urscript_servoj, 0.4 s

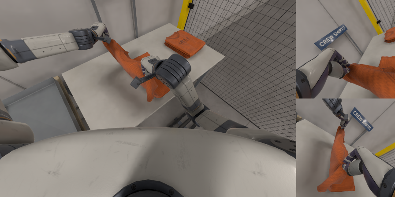R joints 32 6 -43 137 8 -108 30, 428 10 1143, 22 11 -97, 88 40 25, 0, tips 15 45 121, 18 59 126, 3 56 125, -12 51 122, -28 53 109. L joints 94 53 -107 97 18 -36 85, 715 246 1141, 52 -6 -85, -85 10 -52, 0, tips 15 -36 124, 22 -51 126, 2 -50 126, -12 -48 122, -28 -49 109. Torso joints 822. Base. Head 0 63. Camera 113 1 1513, 45 0 -89, 0 -100 0
servoj([0.5668, 0.1095, -0.7520, 2.3951, 0.1391, -1.8846, 0.5191]) # right
rq_move(255) # right
set_thumb([0.015, 0.045, 0.121]) # right
set_index([0.018, 0.059, 0.126]) # right
set_middle([0.003, 0.056, 0.125]) # right
set_ring([-0.012, 0.051, 0.122]) # right
set_little([-0.028, 0.053, 0.109]) # right
servoj([1.6389, 0.9216, -1.8705, 1.6979, 0.3107, -0.6305, 1.4798]) # left
rq_move(255) # left
set_thumb([0.015, -0.036, 0.124]) # left
set_index([0.022, -0.051, 0.126]) # left
set_middle([0.002, -0.050, 0.126]) # left
set_ring([-0.012, -0.048, 0.122]) # left
set_little([-0.028, -0.049, 0.109]) # left
set_torso([0.822])
set_base([0.000, 0.000, 0.0000])
set_head([0.0014, 1.1005])

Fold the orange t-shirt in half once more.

servoj([0.5672, 0.1089, -0.7526, 2.3958, 0.1387, -1.8859, 0.5193]) # right
set_thumb([0.019, 0.070, 0.108]) # right
set_index([0.020, 0.038, 0.117]) # right
set_middle([0.004, 0.047, 0.121]) # right
servoj([1.6395, 0.9224, -1.8707, 1.6988, 0.3112, -0.6307, 1.4792]) # left
set_thumb([0.019, -0.072, 0.106]) # left
set_index([0.018, -0.028, 0.115]) # left
set_middle([0.005, -0.039, 0.119]) # left
set_ring([-0.012, -0.047, 0.121]) # left
set_head([-0.0003, 1.0980])
